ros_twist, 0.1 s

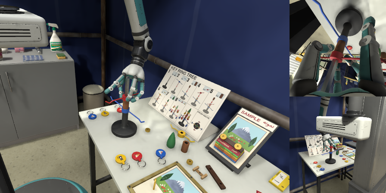R 440 -135 934, -46 -24 -86, 19 -97 17, 42, tips 0 -28 146, 97 -31 142, 15 23 146, -19 24 147, -94 -31 144. Base. Camera 35 -673 1291, 62 64 -45, 76 -64 11

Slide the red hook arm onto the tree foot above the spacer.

twist: {linear: {x: 0.000, y: 0.000, z: 0.000}, angular: {x: 0.00, y: 0.00, z: 0.00}}
gripper: {position: 0.049}
thumb: {thumb_x: 0.000, thumb_y: 0.000, thumb_z: 0.000}
index: {index_x: 0.057, index_y: -0.023, index_z: -0.050}
middle: {middle_x: -0.005, middle_y: -0.016, middle_z: 0.003}
ring: {ring_x: 0.012, ring_y: -0.013, ring_z: 0.002}
little: {little_x: 0.015, little_y: 0.000, little_z: 0.015}
cmd_vel: {linear: {x: 0.000, y: 0.000}, angular: {z: 0.00}}
